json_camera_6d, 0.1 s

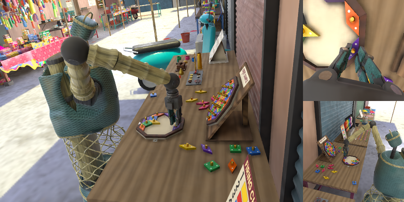R 132 108 1288, 14 90 41, 85 11 -52, 21. Base. Camera 707, -15 -90 -41
{"arm": {"position": [0.132, 0.108, 1.288], "rotation": [0.513, -0.420, 0.749, 0.847, 0.107, -0.520], "gripper": 0.021}, "base": [0.000, 0.000, 0.000]}

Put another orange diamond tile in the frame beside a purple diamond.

{"arm": {"position": [0.135, 0.100, 1.265], "rotation": [0.498, -0.422, 0.758, 0.856, 0.100, -0.507], "gripper": 0.026}, "base": [0.000, 0.000, 0.000]}
